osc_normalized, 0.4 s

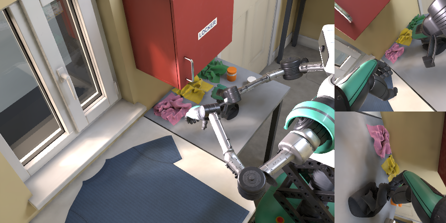R 552 26 858, 7 -57 -82, 99 13 0, 0, tips 14 49 121, 21 59 126, 3 58 125, -13 51 122, -28 53 109. L 497 289 954, 0 0 -100, -94 34 -1, 40, tips 15 -20 124, 21 -74 125, 4 -75 125, -13 -75 122, -28 -77 109. Base. Camera -141 1103 2169, 49 -47 -73, -76 -64 -9

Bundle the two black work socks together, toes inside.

[-0.032, 0.137, -0.122, -0.131, -0.005, -0.078, 1.00, 0.000, 0.000, 0.000, 0.000, 0.000, 0.000, 0.000, 0.000, 0.000, 0.000, 0.000, 0.000, 0.000, 0.000, 0.000, -0.014, 0.069, 0.076, 0.000, 0.000, 0.000, 0.17, 0.000, 0.000, 0.000, 0.000, 0.000, 0.000, 0.000, 0.000, 0.000, 0.000, 0.000, 0.000, 0.000, 0.000, 0.000, 0.000, 0.000, 0.000]
